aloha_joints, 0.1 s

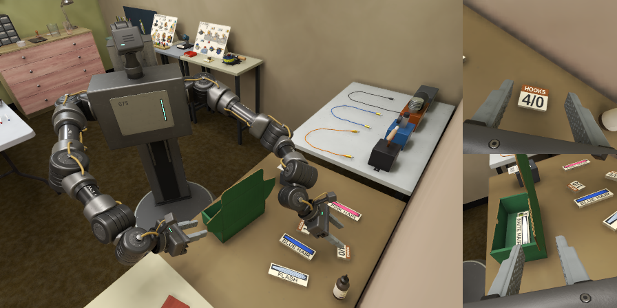R joints 90 -3 -115 40 -14 69 -112, 620 114 175, -37 80 -47, 91 42 0, 40. L joints 65 38 -51 59 -56 -73 -53, 722 549 96, 40 65 -64, 85 -53 0, 64. Torso joints 535. Base. Camera 1147 114 867, -76 17 -62, 26 96 -5
[1.135, 0.665, -0.884, 1.025, -0.974, -1.273, -0.919, 0.59, 1.570, -0.048, -2.003, 0.690, -0.239, 1.208, -1.955, 0.36, 0.535, 0.000, 0.000, 0.000]

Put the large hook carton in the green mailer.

[1.137, 0.667, -0.936, 0.993, -0.905, -1.229, -0.949, 0.59, 1.569, -0.050, -2.003, 0.686, -0.239, 1.209, -1.954, 0.36, 0.535, 0.000, 0.000, 0.000]
